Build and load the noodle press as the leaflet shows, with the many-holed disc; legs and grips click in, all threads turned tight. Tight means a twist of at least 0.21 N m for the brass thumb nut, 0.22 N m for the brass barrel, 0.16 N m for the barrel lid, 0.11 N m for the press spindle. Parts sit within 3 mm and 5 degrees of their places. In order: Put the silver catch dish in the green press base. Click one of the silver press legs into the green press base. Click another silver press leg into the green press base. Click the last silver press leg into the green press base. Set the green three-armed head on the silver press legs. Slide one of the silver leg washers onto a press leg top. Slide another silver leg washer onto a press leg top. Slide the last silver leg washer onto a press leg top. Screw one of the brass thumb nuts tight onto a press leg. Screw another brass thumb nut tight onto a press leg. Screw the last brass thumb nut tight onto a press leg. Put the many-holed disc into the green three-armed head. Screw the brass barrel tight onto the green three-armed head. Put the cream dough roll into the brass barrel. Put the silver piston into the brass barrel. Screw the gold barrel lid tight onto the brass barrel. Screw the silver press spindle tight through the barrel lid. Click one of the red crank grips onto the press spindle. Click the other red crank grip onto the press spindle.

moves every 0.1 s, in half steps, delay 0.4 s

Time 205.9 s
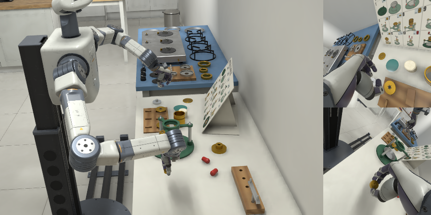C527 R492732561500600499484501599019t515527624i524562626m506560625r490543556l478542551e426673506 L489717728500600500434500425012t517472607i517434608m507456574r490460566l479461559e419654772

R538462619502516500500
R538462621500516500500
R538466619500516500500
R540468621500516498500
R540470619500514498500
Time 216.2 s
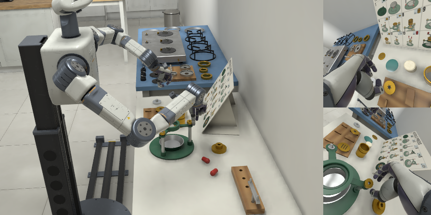C527 R524723643500600500520500598030t516525624i524569625m506569625r490540566l478539559e467687561 L489717728499600500434500425012t517472607i517434608m507456574r490460566l479461559e419654772

R469500454t506509499
R508502459t501502500
R544502482t499500500
R564502485t498499500
R563502478m499493499
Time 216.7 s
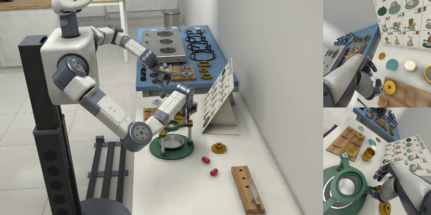C527 R513723644501600500520500598031t516524625i524569625m506570625r490540566l478539559e464690556 L489717728500600500434500425012t517472607i517434608m507456574r490460566l479461559e418654772

R541502512m499495499
R513502552i498493499m500499500
R481498542
R461498512
R453500509i500501500
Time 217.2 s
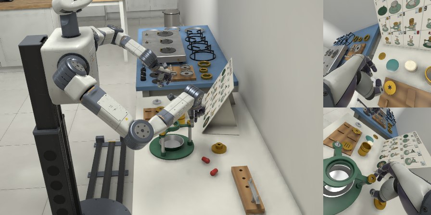C527 R524723639500600500520500598032t515525624i524573626m506569625r490540566l478539559e466687555 L489717729500600500434500425012t517472607i517434608m507456574r490460566l479461559e418654772

R452500519t506503500
R455500489t508507500
R469500452t505509499
R509502457t501502500
R546502483t499500500
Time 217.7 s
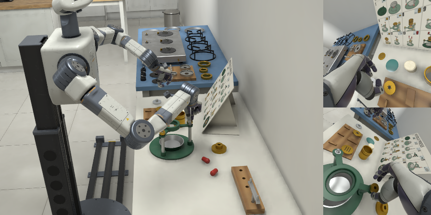C527 R518723645501600499520500598036t509519624i523569625m506569625r490540566l478539559e466689559 L489717728499600500434500425012t517472607i517434608m507456574r490460566l479461559e419654772

R566502485
R562502480m498493498
R541502514t499499500i499495499m499495498
R513500552500500500500i499492499m500499500
R481498542i500498500
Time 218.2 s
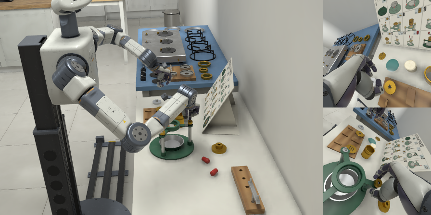C527 R517723640500600500519500598033t516525624i524571626m507575627r490540566l478539559e464689554 L489716728500600500434500425012t517472607i517434608m507456574r490460566l479461559e418654772

R461500512
R453502509
R454500519t505504500
R457500489t507507500
R469500452t505509499
